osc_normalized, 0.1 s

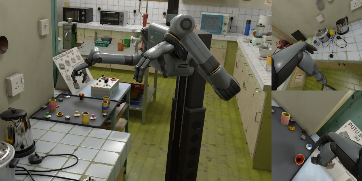R 429 -535 128, 4 -1 -100, 93 -36 4, 35, tips 17 21 123, 26 73 125, 6 72 124, -13 40 66. L 381 471 458, 0 0 -100, -100 0 0, 96, tips 17 13 122, 29 -106 123, 6 -107 125, -18 -107 121. Base. Camera 879 1476 791, -38 -87 -33, -92 38 5

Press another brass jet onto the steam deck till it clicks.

[0.115, 0.079, -0.025, 0.000, 0.009, 0.023, 0.27, 0.000, 0.000, 0.000, 0.000, 0.000, 0.000, 0.000, 0.000, 0.000, 0.000, 0.000, 0.000, 0.000, 0.000, 0.000, 0.000, 0.000, 0.000, -1.00, 0.000, 0.000, 0.000, 0.000, 0.000, 0.000, 0.000, 0.000, 0.000, 0.000, 0.000, 0.000, 0.000, 0.000, 0.000]
